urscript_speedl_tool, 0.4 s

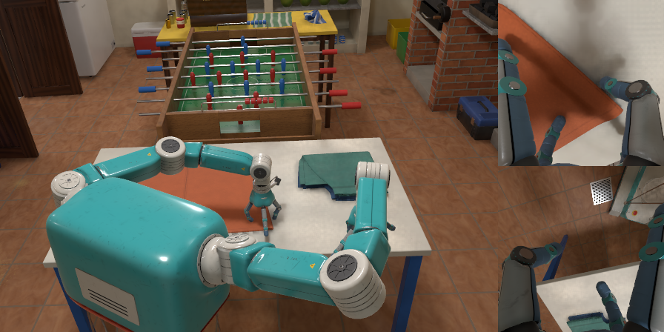R 246 821 835, 0 100 2, -50 -1 86, 64, tips 0 -39 123, 96 0 109, 0 39 123, -96 0 109. L -3 1039 1210, 0 100 0, 100 0 9, 64, tips 0 39 123, 94 0 110, 0 -39 123, -96 0 109. Base. Camera 1055, -3 56 83, 100 5 0

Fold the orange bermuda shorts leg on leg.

speedl(in_tool([0.000, 0.000, 0.000, 0.00, 0.00, 0.00]), a=5) # right
rq_move(123) # right
set_thumb([0.000, 0.000, 0.000]) # right
set_index([0.000, 0.000, 0.000]) # right
set_middle([0.000, 0.000, 0.000]) # right
set_ring([0.000, 0.000, 0.000]) # right
speedl(in_tool([0.001, 0.001, 0.013, 0.00, 0.00, 0.00]), a=5) # left
rq_move(124) # left
set_thumb([0.000, 0.000, 0.000]) # left
set_index([0.000, 0.000, 0.000]) # left
set_middle([0.000, 0.000, 0.000]) # left
set_ring([0.000, 0.000, 0.000]) # left
set_base([0.000, 0.000, 0.000])
